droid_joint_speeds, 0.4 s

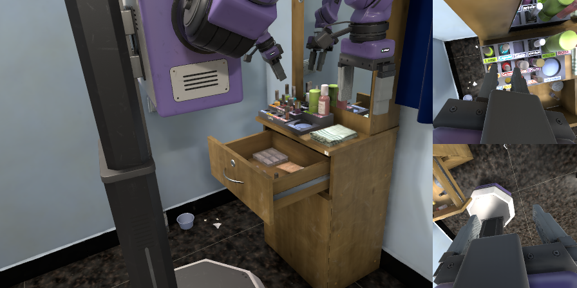R joints 153 47 26 135 -46 -69 77, 365 -214 919, 0 0 -100, 0 -100 0, 94. L joints 142 42 -7 104 -36 -16 -7, 524 419 820, 40 -9 -91, -18 -98 1, 27. Torso joints 699. Base. Camera -116 -764 1159, 26 87 -41, 94 -32 -9

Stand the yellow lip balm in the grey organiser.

[0.00, 0.00, 0.00, 0.00, 0.00, 0.00, 0.00, 0.00, -0.38, -0.57, 0.05, 0.24, 0.23, 0.10, 0.41, 0.72, 0.000, 0.000, 0.000, 0.000]
